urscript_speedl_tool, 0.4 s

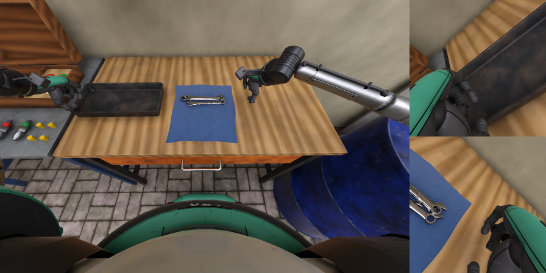R 169 401 411, 0 100 1, -12 -1 99, 28, tips 16 17 107, 16 77 107, 7 43 74, -10 41 66, -22 40 59. L -469 385 353, 0 100 0, 0 0 -100, 14, tips 17 -27 109, 17 -68 112, 6 -43 77, -10 -40 67, -22 -39 59. Base. Head 0 54. Camera 1284, 0 88 48, 100 0 0

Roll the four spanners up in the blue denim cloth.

speedl(in_tool([0.000, 0.000, 0.000, 0.00, 0.00, 0.00]), a=5) # right
rq_move(181) # right
set_thumb([0.000, 0.000, 0.000]) # right
set_index([0.000, 0.000, 0.000]) # right
set_middle([0.000, 0.000, 0.000]) # right
set_ring([0.000, 0.000, 0.000]) # right
set_little([0.000, 0.000, 0.000]) # right
speedl(in_tool([0.000, 0.000, 0.000, 0.00, 0.00, 0.00]), a=5) # left
rq_move(0) # left
set_thumb([-0.003, 0.086, 0.023]) # left
set_index([0.010, -0.076, 0.020]) # left
set_middle([-0.003, -0.152, 0.107]) # left
set_ring([-0.009, -0.154, 0.136]) # left
set_little([-0.020, -0.148, 0.114]) # left
set_base([0.000, 0.000, 0.000])
set_head([0.00, 0.00])
